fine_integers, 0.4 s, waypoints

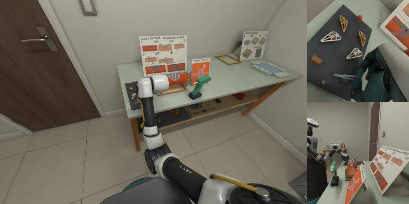R 591 -182 47, 3 -2 -100, 100 -3 3, 0, tips 17 37 106, 19 51 107, 7 43 69, -10 41 61, -22 40 55. Base. Camera 163 -32 506, 62 -27 -74, -34 -94 6
59075,-18235,4664,22265,21679,74,0,1736,3733,10597,1926,5105,10726,675,4345,6853,-1006,4072,6051,-2173,3983,5485,0,0,0

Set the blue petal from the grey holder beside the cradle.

57247,-22267,4382,24701,20045,-1323,0,1758,3831,10536,1924,4925,10630,667,4350,6898,-1051,4107,6115,-2114,3994,5511,0,2,0
